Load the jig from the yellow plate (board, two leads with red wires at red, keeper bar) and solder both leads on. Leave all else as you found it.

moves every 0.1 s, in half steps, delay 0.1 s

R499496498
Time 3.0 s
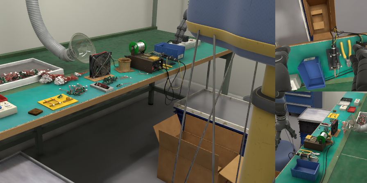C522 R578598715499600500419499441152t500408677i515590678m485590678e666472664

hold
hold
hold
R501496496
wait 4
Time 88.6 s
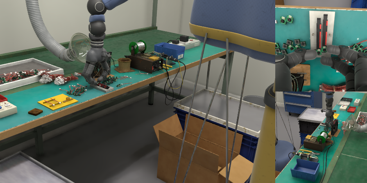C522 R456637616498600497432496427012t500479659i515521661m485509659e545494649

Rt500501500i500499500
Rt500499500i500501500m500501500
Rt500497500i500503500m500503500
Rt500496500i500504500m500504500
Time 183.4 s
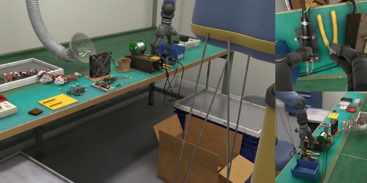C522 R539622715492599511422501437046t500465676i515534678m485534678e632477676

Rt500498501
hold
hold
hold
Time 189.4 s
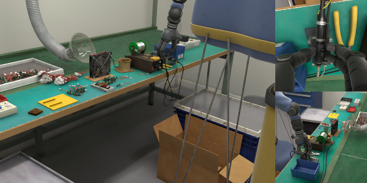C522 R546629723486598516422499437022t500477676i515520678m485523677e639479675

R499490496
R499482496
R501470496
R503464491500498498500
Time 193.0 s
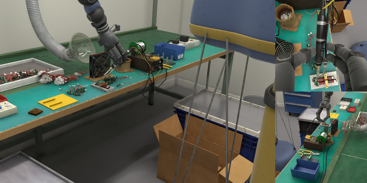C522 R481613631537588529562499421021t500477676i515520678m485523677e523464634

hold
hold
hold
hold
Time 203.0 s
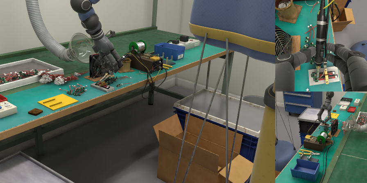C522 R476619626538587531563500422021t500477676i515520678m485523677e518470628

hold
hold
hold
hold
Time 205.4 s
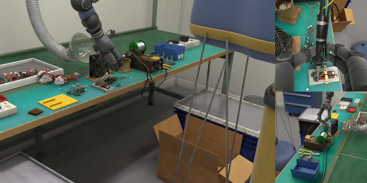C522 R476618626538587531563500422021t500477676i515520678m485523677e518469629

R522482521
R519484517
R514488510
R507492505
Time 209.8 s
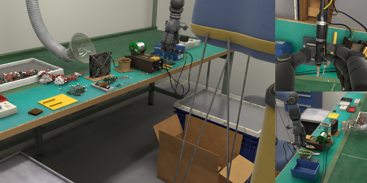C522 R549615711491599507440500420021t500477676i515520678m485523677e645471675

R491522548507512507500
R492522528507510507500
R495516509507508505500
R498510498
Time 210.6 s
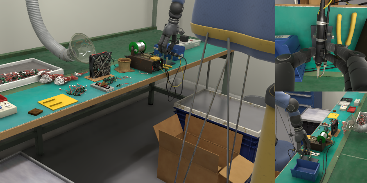C522 R547622724486598514431501427021t500477676i515520678m485523677e643477675

hold
hold
hold
hold
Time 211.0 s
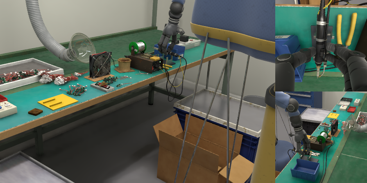C522 R547622724486598514431501427021t500477676i515520678m485523677e643477675

hold
hold
R500498498
R499502496500500502500
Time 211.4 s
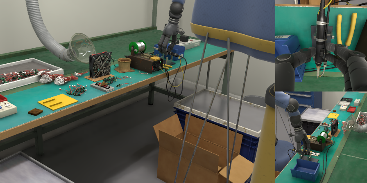C522 R547622724486598514431501427021t500477676i515520678m485523677e643477675

R499506496
R499506496
R499506496
R499504496502502502500
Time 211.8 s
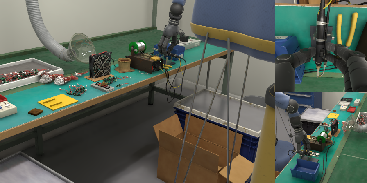C522 R547623724485598514431500427021t500477676i515519677m485523677e643478675

R500504498
R500504498
R499506496
R499506496
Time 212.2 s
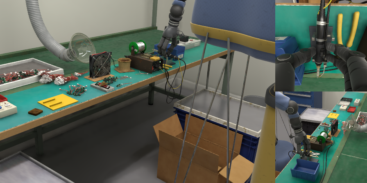C522 R547625724484598515431500428021t500477676i515519677m485523677e643479674

R499506496
R501506496500500502500
R501506496
R502504498
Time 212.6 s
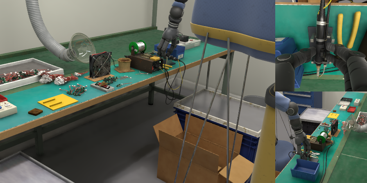C522 R546628723484598515431500428021t500477676i515519677m485523677e642480674

R500502498e484504503
R499502496
R500496498
R502496498
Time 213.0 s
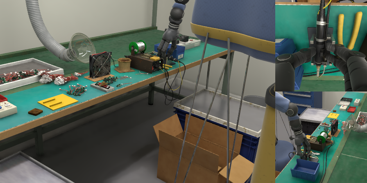C522 R546629723483597515431500428021t500477676i515519677m485523677e642480674

hold
hold
hold
hold
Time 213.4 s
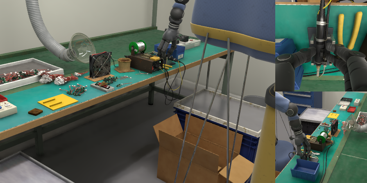C522 R546629724483597515431499428021t500477676i515519677m485523677e642480674

hold
Rt500519492i500483493m500484494
R499496496t500509497i500492497m500493498
Rt500499500i500501500m500501500
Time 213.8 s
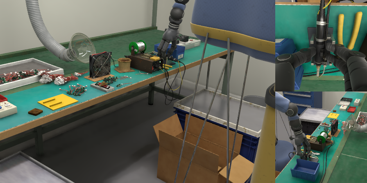C522 R546629723483597515431500428021t500477676i515519677m485523677e642480674

Rt500498500i500502500m500502500
Rt500498500i500503500m500503500
Rt500497500i500503500m500504500
Rt500491500i500511500m500509500
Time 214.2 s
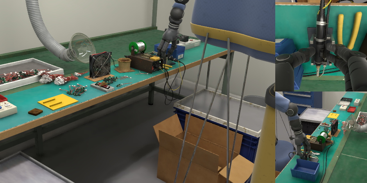C522 R546629723484597515431500428027t500474676i515522678m485525677e642480675

Ri500511500
hold
hold
hold
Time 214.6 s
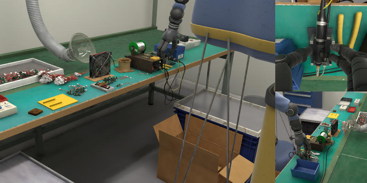C522 R546629723484597515431500428044t500465676i515532678m485533678e642480674

R500492498
R500484498
R502470498
R502456498
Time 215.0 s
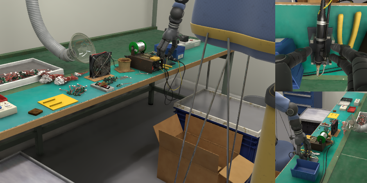C522 R546628723484597515431500428046t500465676i515533678m485534678e642480674

R499444496
R497436496
R500430498
R500424498
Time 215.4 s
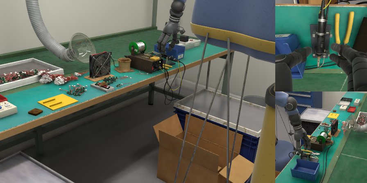C522 R547619723483597515431500428046t500465676i515533678m485534678e647475674

R500436498
R500454498
R502476498
R500488498
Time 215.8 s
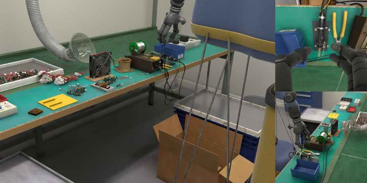C522 R547605723483597515431500428046t500465676i515533678m485534678e651470674

hold
hold
hold
hold
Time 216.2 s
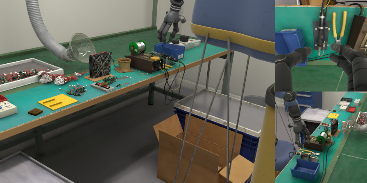C522 R547604724484597515431500428046t500465676i515533678m485534678e651470674

hold
hold
hold
hold
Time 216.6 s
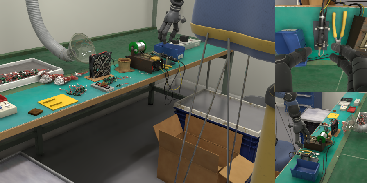C522 R547604724484597515431500428046t500465676i515533678m485534678e651470674

R499496496
hold
hold
hold
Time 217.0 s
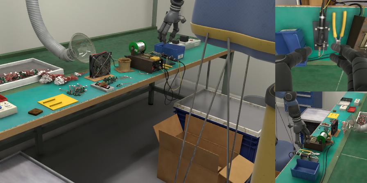C522 R547604723484597515431500428046t500465676i515533678m485534678e651470674

hold
hold
hold
hold
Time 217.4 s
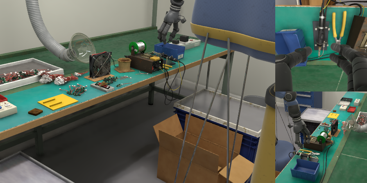C522 R547604723484597515431500428046t500465676i515533678m485534678e651470674

hold
hold
hold
hold
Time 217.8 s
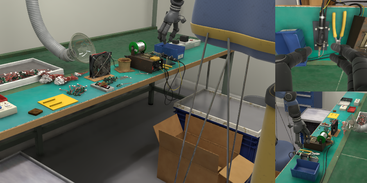C522 R547604723484597515431500428046t500465676i515533678m485534678e651470674

hold
hold
hold
hold
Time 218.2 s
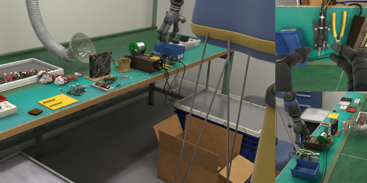C522 R547604723484597515431500428046t500465676i515533678m485534678e651470674

hold
hold
hold
hold
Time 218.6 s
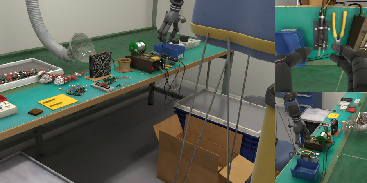C522 R547604723484597515431500428046t500465676i515533678m485534678e651470674

hold
hold
hold
hold
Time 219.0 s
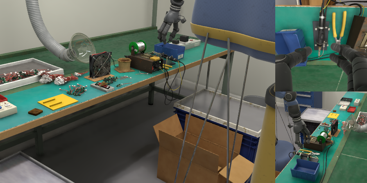C522 R547604723484597515431500428046t500465676i515533678m485534678e651470674

hold
hold
hold
hold
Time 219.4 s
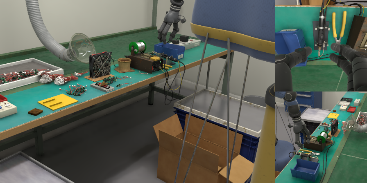C522 R547604723484597515431500428046t500465676i515533678m485534678e651470674

hold
hold
hold
hold
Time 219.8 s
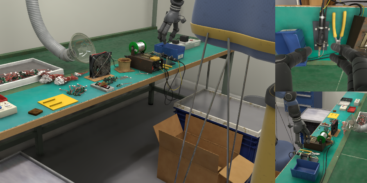C522 R547604723484597515431500428046t500465676i515533678m485534678e651470674

done
